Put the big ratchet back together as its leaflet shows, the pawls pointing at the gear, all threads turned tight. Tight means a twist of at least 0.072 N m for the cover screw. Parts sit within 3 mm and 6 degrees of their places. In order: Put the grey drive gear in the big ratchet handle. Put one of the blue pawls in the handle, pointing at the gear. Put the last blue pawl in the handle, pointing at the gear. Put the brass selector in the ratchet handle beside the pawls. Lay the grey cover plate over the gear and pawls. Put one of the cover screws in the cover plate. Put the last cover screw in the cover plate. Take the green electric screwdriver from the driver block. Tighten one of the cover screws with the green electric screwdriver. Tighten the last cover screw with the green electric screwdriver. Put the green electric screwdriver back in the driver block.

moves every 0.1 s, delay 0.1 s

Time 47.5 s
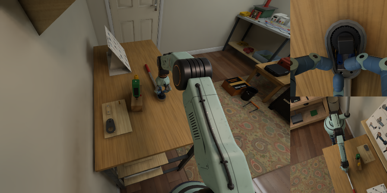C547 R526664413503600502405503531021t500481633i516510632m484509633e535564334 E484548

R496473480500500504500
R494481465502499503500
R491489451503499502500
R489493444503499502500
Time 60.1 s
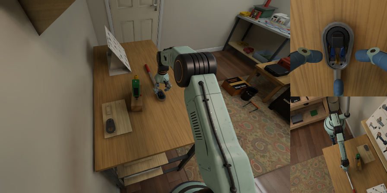C547 R523657409500600503402500520061t500462641i534519642m466520641e535559332 E484548

R505492443506488500500t500498501
R505493441506487500500t500500501
R502493440506486499500t500501500
R498494442506486499500t500500499
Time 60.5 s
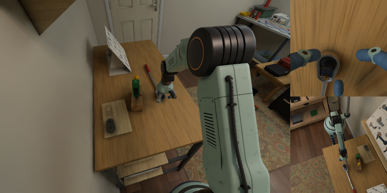C547 R525653385498599513400498502063t500460642i534520642m466520641e537535315 E484548

R487495445505486499500
R474496451503485499500t500499500
R461498460501485500500
R453499469500486500500
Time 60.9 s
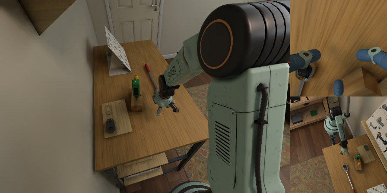C547 R518651363495598520402500479064t500460642i534520642m466520641e535522300 E484548

R448500476499486500500
R446501481499487501500
R444502483499487501500
R445503484499487500500
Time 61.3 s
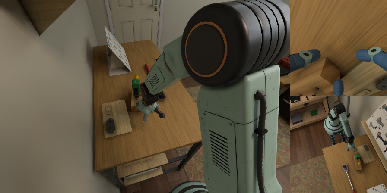C547 R495651352491598519408500460064t500460642i534520642m466520641e528521294 E484548

R444505484497487498500
R445506486495488496500
R444507487493487495500
R445508489493488495500
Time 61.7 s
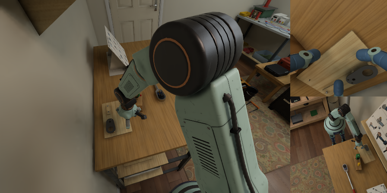C547 R471653345493599512418502443064t500460642i534520642m466520641e516525295 E484548

R449509490493489495500
R455509491494490496500
R467509493495492498500
R478509496497495499500
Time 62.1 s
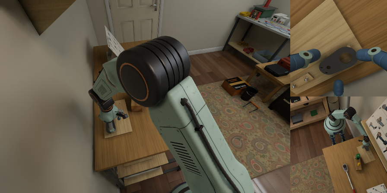C547 R451656341500600502428501431064t500460642i534520642m465520641e502535298 E484548

R489506498498497500500
hold
hold
hold
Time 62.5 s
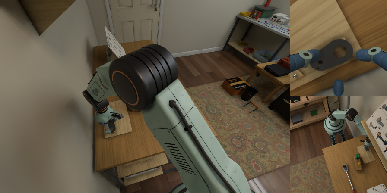C547 R447658340500600500431500428064t500460642i534520642m465520641e497539299 E484548

R502507500t500499502i502501502m499501502
R503514500501500500500
R503518499
R502517499
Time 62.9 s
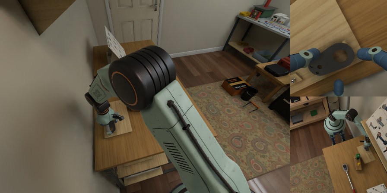C547 R447662340500600500431500428067t500459644i536521643m464521643e497540300 E484548

R501515500
R500512500
hold
hold
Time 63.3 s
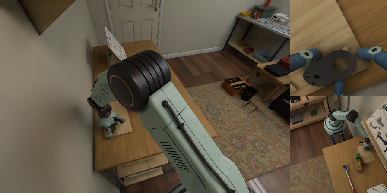C547 R448668339500600501431500428067t500459644i536521644m464521643e495543301 E484548

R500500500
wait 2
R500502500500499500500
R500503500
R500504500
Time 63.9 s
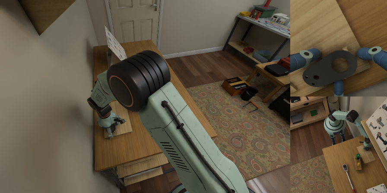C547 R448669339500600501431500428067t500459644i536521644m464521643e495544301 E484548

R500504500499500500500
R500500500500500500500
hold
hold
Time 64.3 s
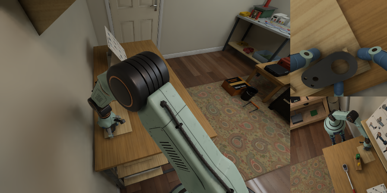C547 R448669339500600500431500427067t500459644i536521643m464521643e494544302 E484548

hold
Ri499500500
hold
Rt500503497i495497494m504497494
Rt500505494
Rm504498495
Rt500503499i499500501m501499501
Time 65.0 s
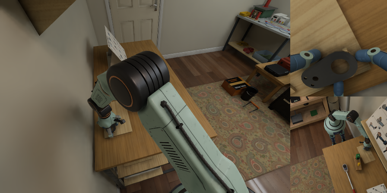C547 R448669339500600500431500427058t500462640i532518639m468519638e494544302 E484548

Rt500503501i496498501m505497501
hold
Rt500503499i495497498m505496498
Rt500504498
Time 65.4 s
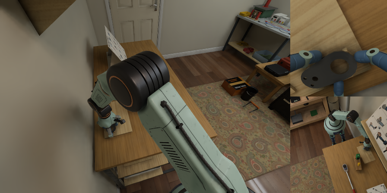C547 R448669339500600501431500427057t500462641i531518640m469518640e494544302 E484548

hold
Ri497499499
hold
R500498500
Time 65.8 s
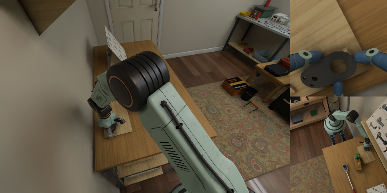C547 R448669339500600501431500427056t500463640i530517639m469518639e494544302 E484548

R500490500
R501480500
R507471502499500500500
R516467504
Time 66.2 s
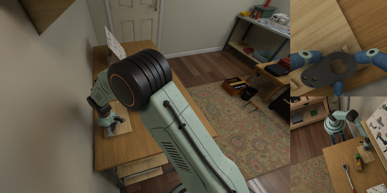C547 R448665339500600501431500427056t500463640i530518639m469518639e496542300 E484548

R532474509
R547484512
R554490514
R554491515
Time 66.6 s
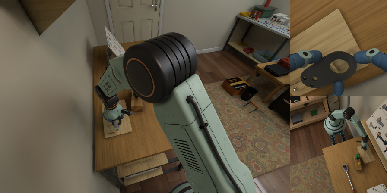C547 R464654344500600500431499427056t500463640i530518639m469518639e509531299 E484548

R554492516
R555494516
R554496517
R554498519500501499500
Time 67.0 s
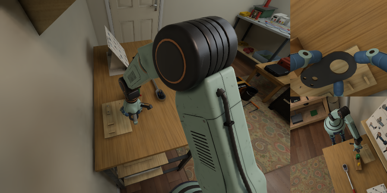C547 R484651350499600500431499427056t500463640i530518639m469518639e519527300 E484548

R553499521
R550501523
R546503530
R540504537
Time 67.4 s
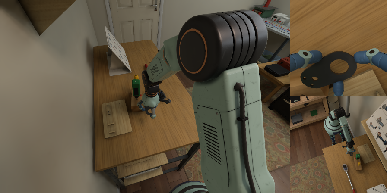C547 R507651359500600499431499428056t500463640i530518639m469518639e529526303 E484548

R533505545
R525507550
R516508554502501500500
R511509555t500503500i497497499m505497498
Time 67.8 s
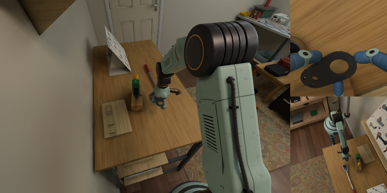C547 R521653377500600499431499428056t500463640i530518639m469518639e534534314 E484548

R508508550
R506509543501500499500
R503513529
R501516514
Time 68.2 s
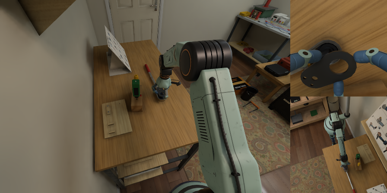C547 R525656399500600500430500429056t500462641i531517639m469518639e536549326 E484548

R500511505
hold
R500500500501500500500
hold
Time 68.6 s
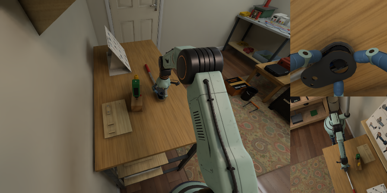C547 R526661403500600500430501428056t500462641i531517639m469518639e536554329 E484548

hold
R500501500501501500500
R500504500502502499500
R500505500
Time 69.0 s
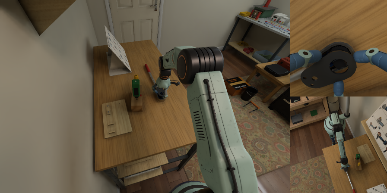C547 R526662403501600502429502429056t500462641i531517639m469518639e536554329 E484548

R499506500
R500506500
R500505500
R500505499i497499499m504496498
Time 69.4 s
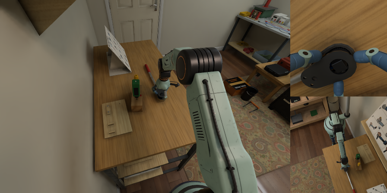C547 R526664403501600503429503430056t500462641i531517639m469518639e536554330 E484548

R500505500
R500504500
R500501500
hold
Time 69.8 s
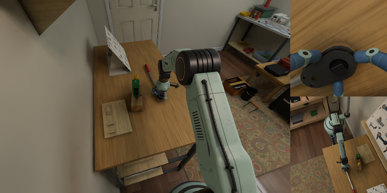C547 R526666403501600503429503430056t500462641i530517639m469517639e535556330 E484548

hold
R500499500t500503499m503497499
R500498500t500501500i499500500m501499500
R500497500t500499501i501501501m499501501
Rt500497503i503501504m498501504
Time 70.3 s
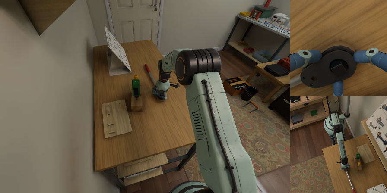C547 R526665403501600503429503430057t500461641i531517639m468518639e535555330 E484548

R500499500
Ri502501502m499501502
Ri501501501m499501501
Rt500501499i501502500m499501500
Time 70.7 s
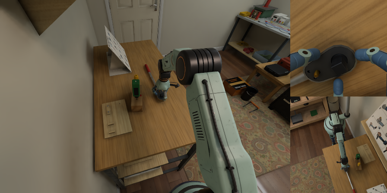C547 R526665403501600503429503430063t500459644i534518642m466519642e535555330 E484548

R500498500t500503497i496499493m504498493
R500490500t500510493i491495490m509495490
R500482498t500512490i491495491m509495491
R503478491502501501500i491495496m509495496
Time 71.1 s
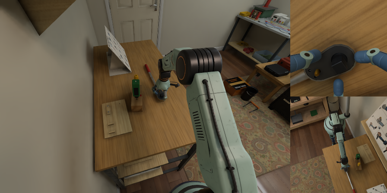C547 R526662403501600503429503430049t500465639i528516635m472516635e536553328 E484548

R507478483506501502500t500505496i491495499m509495499
R510482473511501502500i490494500m510494500
R511485464515502502500t500503500i495497500m505497500
R506488460515503503500t500505499i496497499m505498499
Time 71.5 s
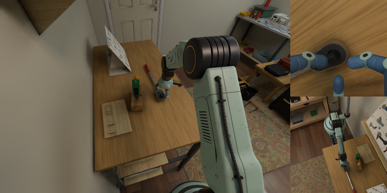C547 R529654394499599515428509432029t500473633i517510633m482510633e538535316 E484548

R497491460512503503500t500507500m502499500
R481495460506502502500i498499500
R468498461499502502500t500505500
R461500463496502503500t500500499i499500500m501499499
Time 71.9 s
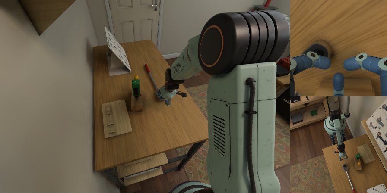C547 R524650378496596529425516436020t500480633i515508633m485509633e536524303 E484548

R459500465495502503500t500502498i496498498m504498498
R457500464495502503500t500503500i500500499m501500500
R457500465496503503500t500502500i498499499m502499499
R456501468496503503500t500503499i497498498m503498498
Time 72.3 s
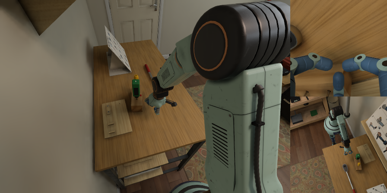C547 R507650361493597524422509438015t500483632i513507632m487508632e530521296 E484548

R453501473495502503500t500501500i501501501m498501500
R449502481494502502500m498501501
R446504492494503501500
R445505504494503499500
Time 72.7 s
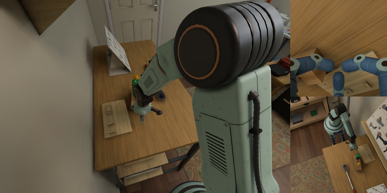C547 R486651351491598517419503441015t500484632i513508632m487508632e520523296 E484548

R446506514494503498500
R448507520494503498500
R450507523494503498500
R451506524495502498500
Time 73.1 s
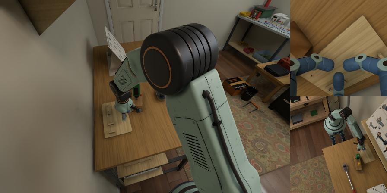C547 R463654357495600509416501445016t500484632i514508632m486508632e507536304 E484548

R452507524495502498500
R456508522496503498500
R462509519497503499500
R475513513498501500500
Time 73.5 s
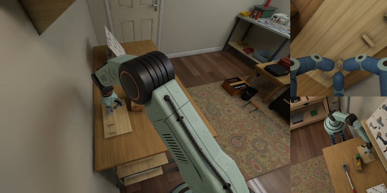C547 R446656365500600502415501448016t500484632i514508632m486508632e497550310 E484548

R489516506
R497511502
R499504501
hold
